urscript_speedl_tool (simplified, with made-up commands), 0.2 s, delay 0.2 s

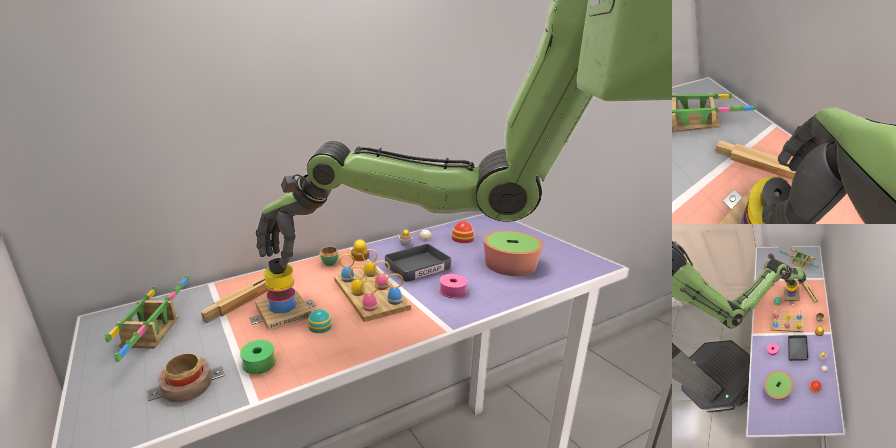R -142 368 749, -21 96 -18, -66 -1 75, 47, tips 15 16 124, 21 78 125, 4 78 125, -12 79 122. Base. Camera 498, -2 38 92, 100 6 0

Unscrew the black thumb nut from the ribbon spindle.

speedl(in_tool([-0.005, -0.001, 0.021, 0.00, 0.00, 0.00]), a=5)
rq_move(130)
set_thumb([0.000, 0.000, 0.000])
set_index([0.000, 0.000, 0.000])
set_middle([0.000, 0.000, 0.000])
set_ring([0.000, 0.000, 0.000])
set_base([0.000, 0.000, 0.00])
